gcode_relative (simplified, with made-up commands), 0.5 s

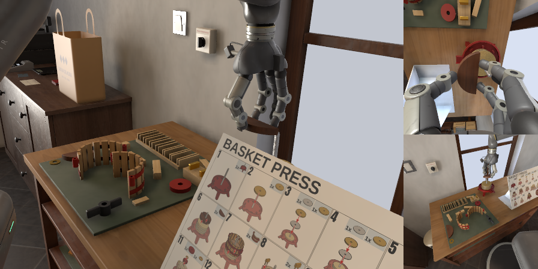R 672 205 1046, 5 2 -100, 93 36 5, 77, tips 0 -42 172, 30 26 181, 0 59 178, -30 26 181. Base. Camera 345 -508 1316, 25 89 -38, 97 -26 3

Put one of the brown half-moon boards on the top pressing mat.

G91 G1 X20.5 Y-7.4 Z-74.1 A-0.2 B-0.1 C-1.4 S62.3
